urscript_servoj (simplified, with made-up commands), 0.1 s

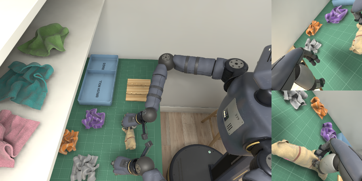R joints 82 23 -104 97 41 -80 83, 568 -82 843, -2 -21 -98, 100 -3 -1, 0, tips 16 43 123, 21 58 125, 4 58 124, -13 54 122, -28 56 109. L joints 81 47 -95 104 54 -53 48, 580 159 892, 0 0 -100, -94 34 0, 45, tips 15 -17 124, 24 -77 126, 6 -77 125, -10 -40 66, -21 -39 59. Torso joints 678. Base. Camera 513 447 1840, 3 -63 -78, -100 -4 0
right: servoj([1.4234, 0.3993, -1.8164, 1.6908, 0.7199, -1.3968, 1.4489])
right: rq_move(255)
right: set_thumb([0.016, 0.043, 0.123])
right: set_index([0.021, 0.058, 0.125])
right: set_middle([0.004, 0.058, 0.124])
right: set_ring([-0.013, 0.054, 0.122])
right: set_little([-0.028, 0.056, 0.109])
left: servoj([1.4162, 0.8286, -1.6496, 1.8103, 0.9485, -0.9260, 0.8453])
left: rq_move(135)
left: set_thumb([0.015, -0.017, 0.124])
left: set_index([0.024, -0.077, 0.126])
left: set_middle([0.006, -0.077, 0.125])
left: set_ring([-0.010, -0.040, 0.066])
left: set_little([-0.021, -0.039, 0.059])
set_torso([0.678])
set_base([0.000, 0.000, 0.0000])

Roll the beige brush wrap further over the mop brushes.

right: servoj([1.4000, 0.4459, -1.7937, 1.7128, 0.7088, -1.3312, 1.4661])
right: set_thumb([0.017, 0.051, 0.119])
right: set_index([0.020, 0.050, 0.123])
right: set_middle([0.004, 0.056, 0.124])
left: set_thumb([0.015, -0.016, 0.124])
left: set_index([0.024, -0.076, 0.126])
left: set_middle([0.006, -0.076, 0.125])
left: set_little([-0.021, -0.039, 0.060])
set_base([0.000, 0.000, -0.0001])
